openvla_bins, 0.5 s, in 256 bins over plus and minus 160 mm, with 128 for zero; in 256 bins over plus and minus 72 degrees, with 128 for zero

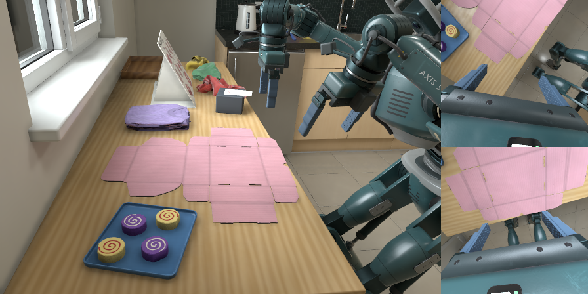R 124 -137 909, -4 90 43, -5 -44 90, 110. L 220 -42 707, -28 70 66, 88 -9 47, 110. Base. Camera 488, 4 -90 -43

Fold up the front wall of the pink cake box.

128 128 128 128 128 128 255 132 100 146 109 143 148 255 128 128 128
